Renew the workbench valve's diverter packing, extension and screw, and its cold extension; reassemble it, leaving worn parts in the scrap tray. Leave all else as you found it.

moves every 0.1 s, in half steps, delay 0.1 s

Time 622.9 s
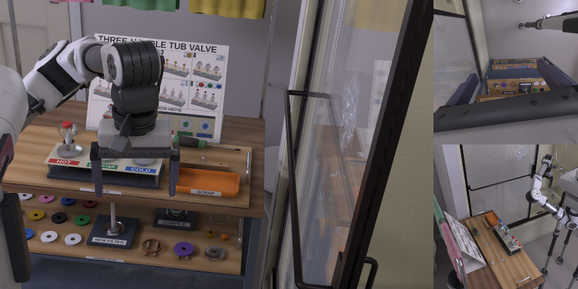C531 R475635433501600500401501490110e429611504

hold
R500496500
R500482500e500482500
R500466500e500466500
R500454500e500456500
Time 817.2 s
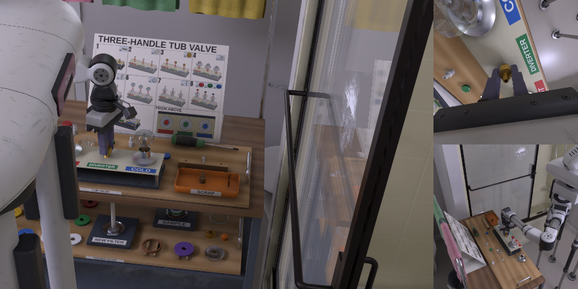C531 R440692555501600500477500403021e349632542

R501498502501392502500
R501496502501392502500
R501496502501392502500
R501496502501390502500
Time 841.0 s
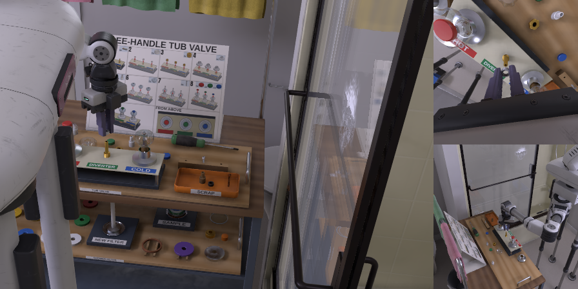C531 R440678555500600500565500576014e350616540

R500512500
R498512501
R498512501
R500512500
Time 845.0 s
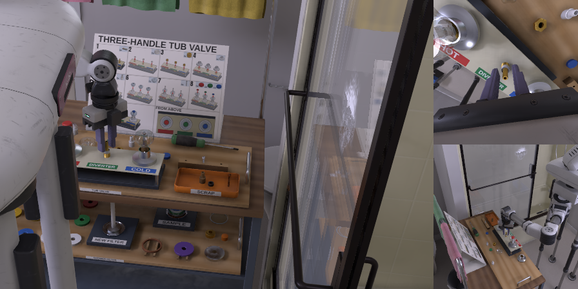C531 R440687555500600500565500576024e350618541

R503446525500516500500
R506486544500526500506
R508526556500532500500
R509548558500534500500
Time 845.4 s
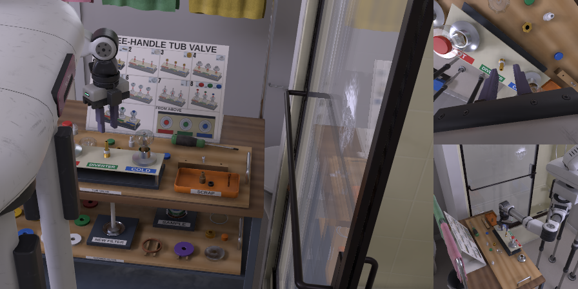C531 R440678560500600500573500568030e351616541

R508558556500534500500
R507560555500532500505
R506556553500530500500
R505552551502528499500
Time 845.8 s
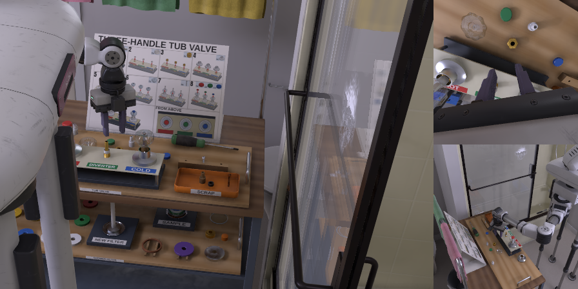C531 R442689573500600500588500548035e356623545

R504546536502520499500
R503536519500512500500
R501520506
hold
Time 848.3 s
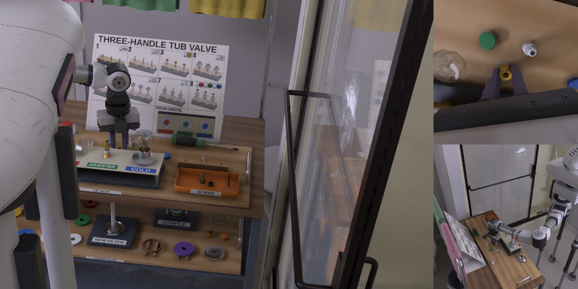C531 R443708580500600500594500533021e360634548

R498418483501482502500e490464494
R496406469501468502500e483456488
R494412447500446500500
R492426428500426500500
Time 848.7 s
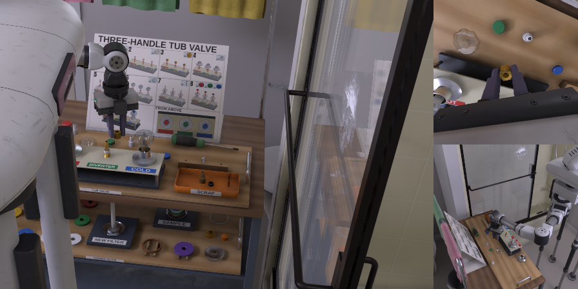C531 R443690576500600501587500549021e358626546

R490442420500416500500
R490456420500416500500
R492472435498432501500
R496482455498452501500
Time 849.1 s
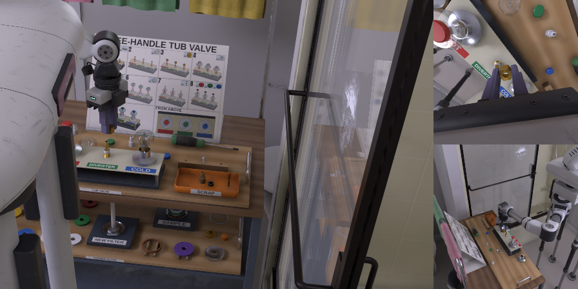C531 R440679559500600501544499590021e352615541

R497490477498474501500
hold
hold
hold
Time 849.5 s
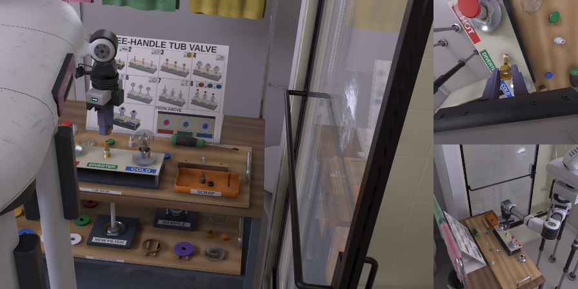C531 R440677555499600500529500596021e351612539

hold
R500504500
R500508500
R500510500
R498512501
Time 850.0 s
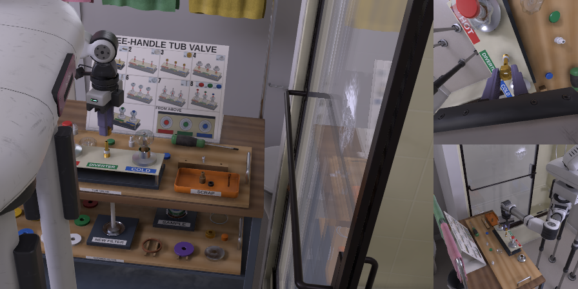C531 R440678555499600500529500596021e351612539

R498512501
R500510500
R500510500
R500512500
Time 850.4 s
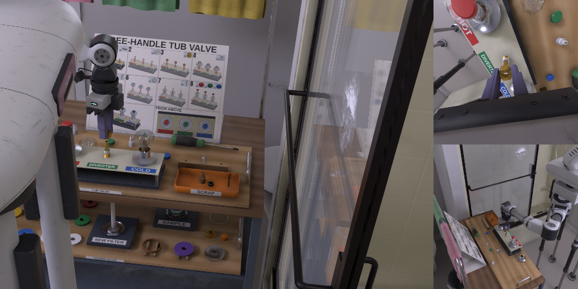C531 R440680555499600500529500596021e351613540

R498512501e496512502
R500512500
R500512500
R500510500
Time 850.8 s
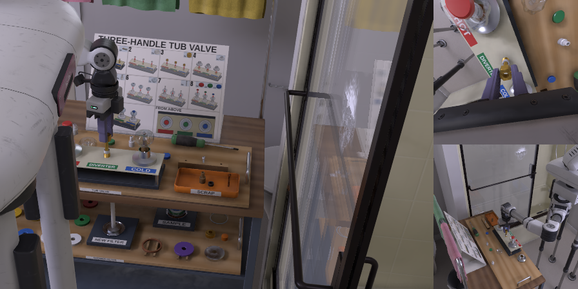C531 R440683555499600500529500596021e350615540

R500510500
R500512500
R500512500
R500512500
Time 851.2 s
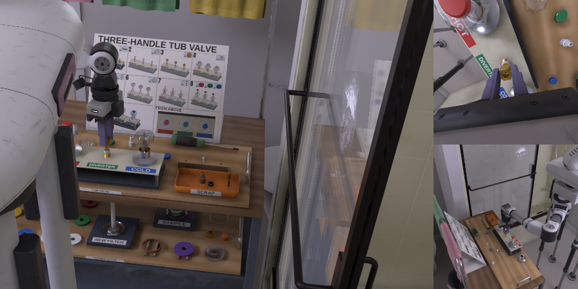C531 R440685555499600500529500596021e351616540

R500510500
R500510500
R500510500
R501512502
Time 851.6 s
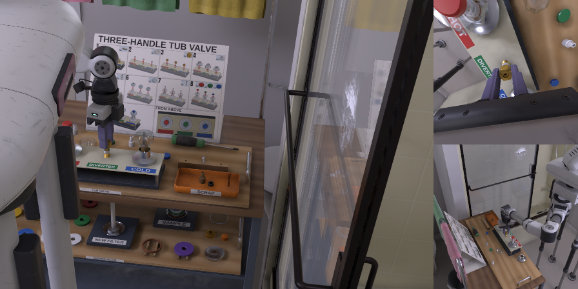C531 R440687555499600500529500596021e351617541

R501512502
R501512502
R500512500
R500512500
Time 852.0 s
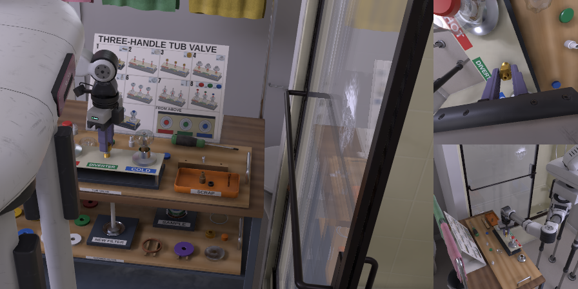C531 R440690555499600500529500596021e351619541

R500512500
R500510500
R501506502
hold
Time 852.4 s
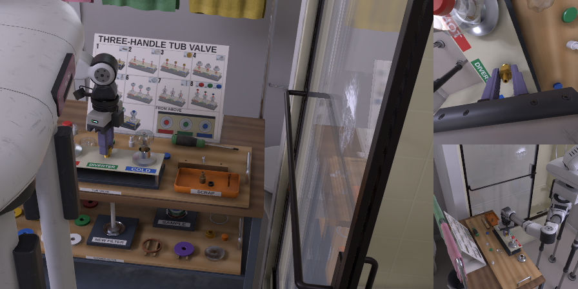C531 R439692555499600500529500596021e351619541

hold
R501508502
R501510502500508500500
R501510502500546500500
R501510502499586498500
R501510502499606498500
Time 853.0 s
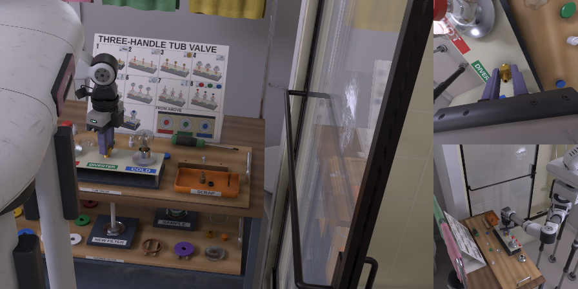C531 R440692555499600500542500591021e351620541

R501510502500610500500
R501510502497610499500
R501510502497610499500
R501510502498610501500
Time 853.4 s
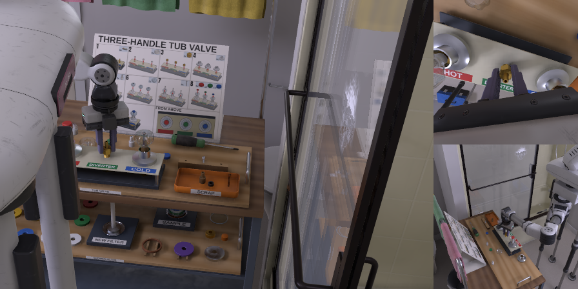C531 R440692555500600501594500534021e350622542

R500510500498612501500e499520503
R500510500497612499500
R498510501498610501500
R498510501498610501500
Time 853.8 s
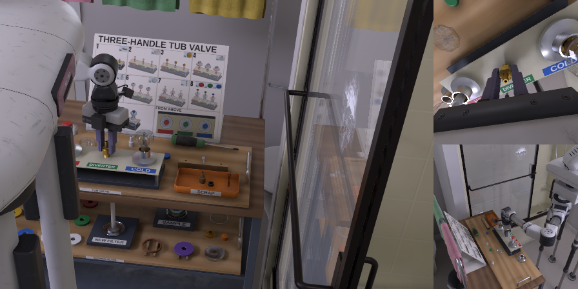C531 R440692555500600501589500454021e350624542

R498510501498612501500
R498510501498612501500
R498510501496610502500
R499510503496610502500
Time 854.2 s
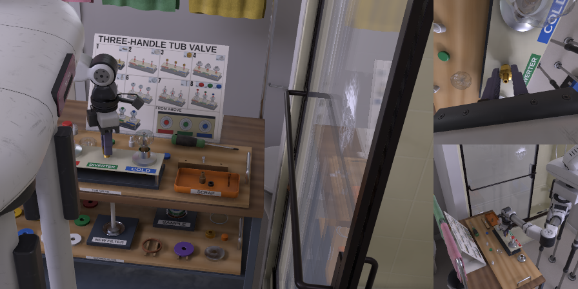C531 R440692555501600501528501404021e350625542

R499510503498610501500
R499510503498612501500
R497510504498612501500
R497510504498610501500
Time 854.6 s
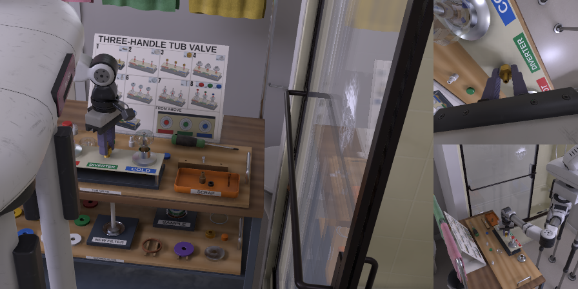C531 R440692555500600501440501420021e350627542

R497510504498610501500
R499510503498610501500
R499510503498610501500
R500510504498612501500
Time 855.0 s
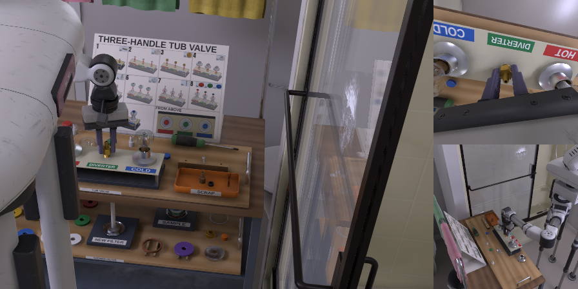C531 R440692555500600501403501478021e350627542

R500510504498612501500
R500510504498610501500
R500510504498610501500e504514503
R500510504498612501500
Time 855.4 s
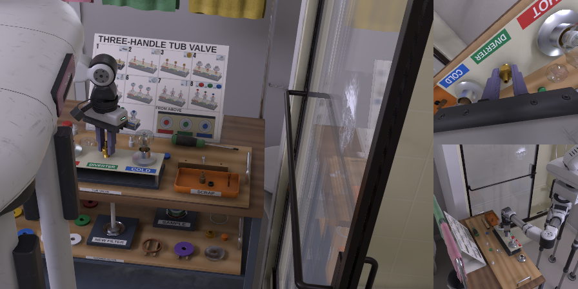C531 R440692555500600500417500556021e349628542

R500510504500604500500
R502510504500566500500
hold
hold
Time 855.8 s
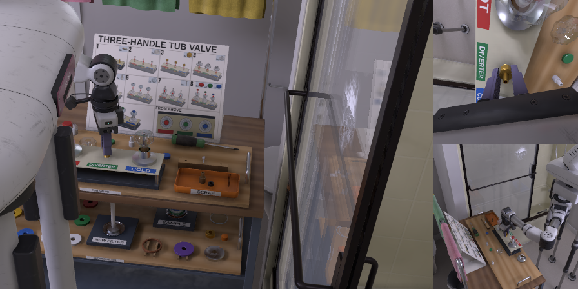C531 R440692555500600500471500596021e349630542

hold
R501502502
hold
hold
hold
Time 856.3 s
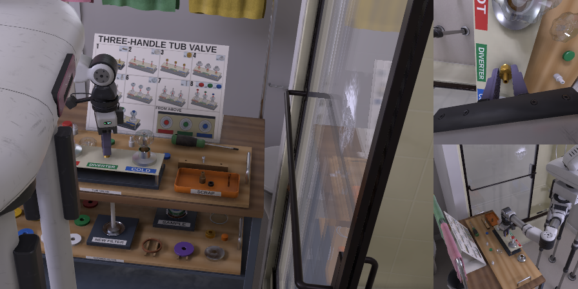C531 R440692555500600500472500596021e349630542

R500500500
hold
hold
hold
R500500500500500500510
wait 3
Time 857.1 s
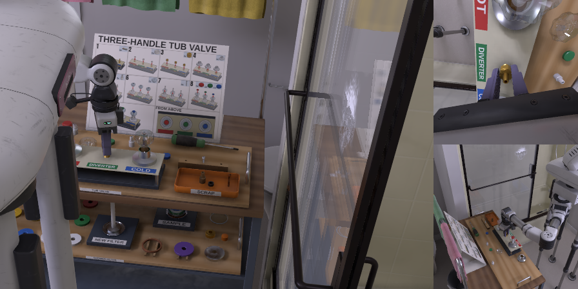C531 R440692555500600500472500596021e349630542

hold
hold
R500502500500490500500
R501506502500452500500
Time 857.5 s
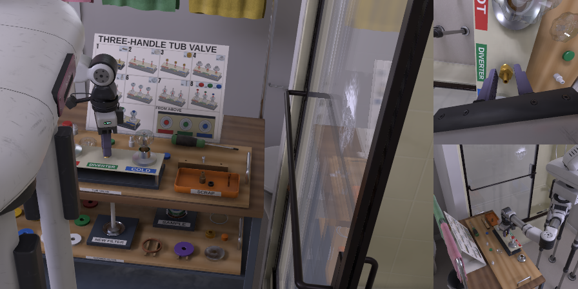C531 R440692555500600501471500596031e349630542

R501508502501414502500
R501506502501396502500
R501502502500392500500
R500500500502392499500e495502498
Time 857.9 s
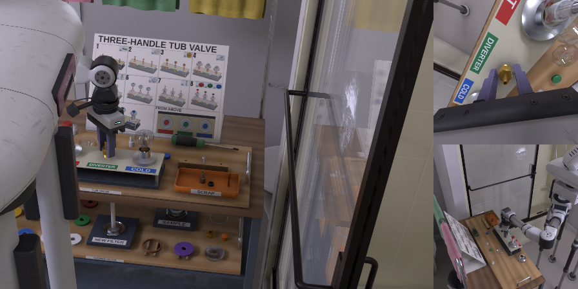C531 R440693555499600500427499568031e350629542

R500498500502392499500
R500498500500392500500
R500500500500392500500
R500500500501392502500
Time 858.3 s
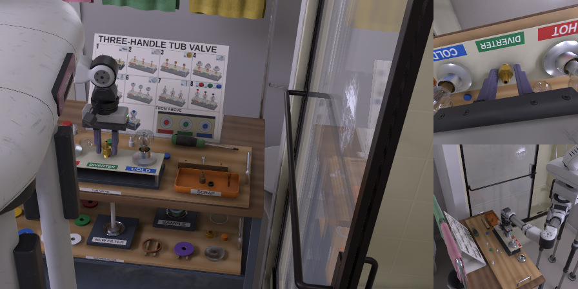C531 R440693555500600500400500495031e350628542

R500500500501392502500e500496500
R500500500502392499500
R498500501502392499500
R500500500500392500500e503496501
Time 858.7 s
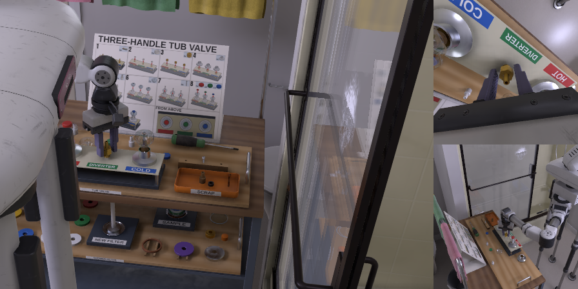C531 R440693555500600500435500424031e350627542

R500500500500392500500
R500500500503392501500
R500500500503392501500
R500500500500392500500e500500500
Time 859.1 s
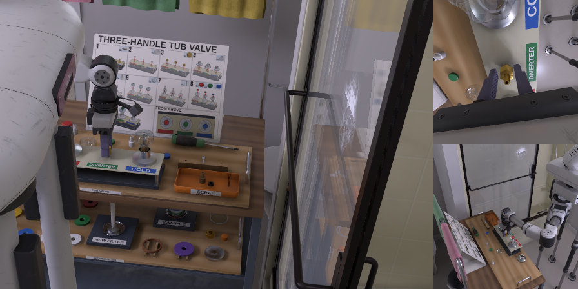C531 R440693555500600501519501402031e350625542

R500500500500392500500
R500500500502392499500
R500500500503392501500
R500500500500392500500
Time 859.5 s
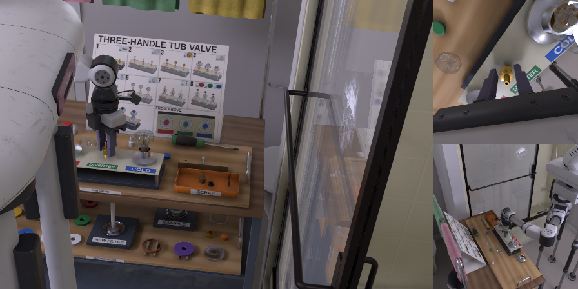C531 R440693555500600500578500438031e350624542

R500500500500392500500e502494499
R500500500501390502500
R500500500503392501500
R500500500502392499500e499494498
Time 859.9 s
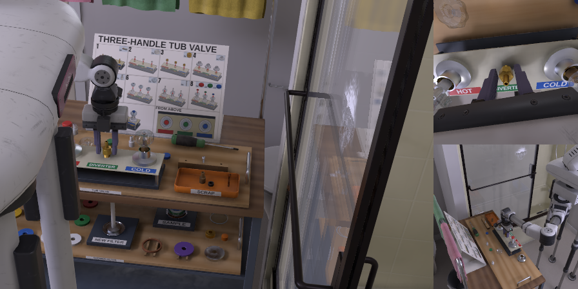C531 R440693555499600500597500524031e351621542

R500500500500402500500
R500500500500440500500
hold
hold
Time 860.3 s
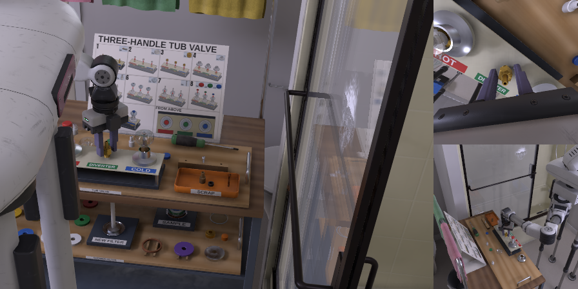C531 R440693555500600500569500572031e351620541

R500498500500500500485
hold
R500500500
hold
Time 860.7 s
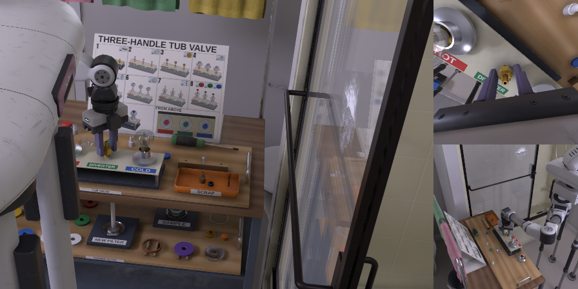C531 R440693555500600500569500572031e351620541

hold
hold
R501502502500512500494
R501502502500550500500
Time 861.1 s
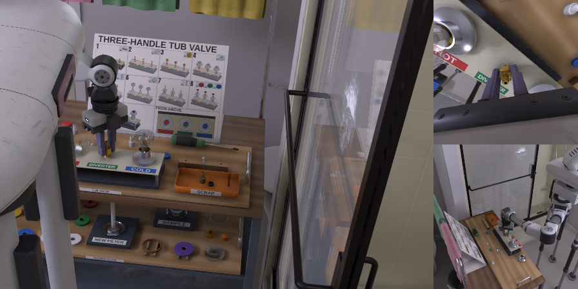C531 R440693555500600500570500571021e351620541

R501502502500588500500
R501502502500606500500
R500502500497608499500
R500502500497608499500
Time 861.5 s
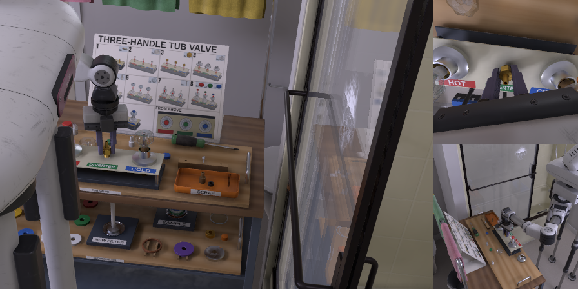C531 R440693555500600501599500516021e351621542

R500502500498608501500
R500502500498608501500
R498502501498608501500
R498502501498608501500
